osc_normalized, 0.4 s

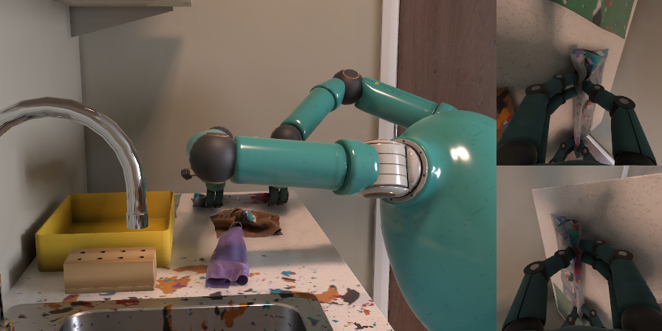R 487 30 31, 50 -45 -74, -56 48 -67, 2, tips 0 -11 145, 12 8 145, -12 8 145. L 597 151 33, 51 -45 -73, 54 -49 68, 3, tips 0 12 145, 12 -9 145, -12 -9 145. Base. Camera -451 1310 412, 61 -77 -18, -78 -62 -1

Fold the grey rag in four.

[-0.030, 0.031, -0.022, 0.000, 0.000, 0.000, 1.00, 0.000, 0.000, 0.000, 0.000, 0.000, 0.000, 0.000, 0.000, 0.000, -0.028, 0.029, -0.027, -0.009, -0.006, 0.000, 1.00, 0.000, 0.000, 0.000, 0.000, 0.000, 0.000, 0.000, 0.000, 0.000, 0.000, 0.000, 0.000]
